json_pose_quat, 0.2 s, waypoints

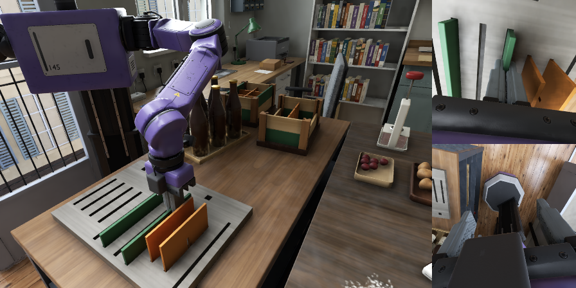R 402 -240 412, 0 0 -100, -35 -94 0, 94. L 592 305 49, 0 1 -100, 68 73 1, 6. Base. Camera 1026 356 446, -87 9 -48, 13 99 -4
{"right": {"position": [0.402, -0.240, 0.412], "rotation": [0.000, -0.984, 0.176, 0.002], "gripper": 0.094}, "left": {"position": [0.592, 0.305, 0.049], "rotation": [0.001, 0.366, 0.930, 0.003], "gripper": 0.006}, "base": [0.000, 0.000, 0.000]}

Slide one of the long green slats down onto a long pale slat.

{"right": {"position": [0.401, -0.240, 0.412]}, "left": {"position": [0.592, 0.306, 0.089], "rotation": [0.001, 0.366, 0.931, 0.004], "gripper": 0.000}}
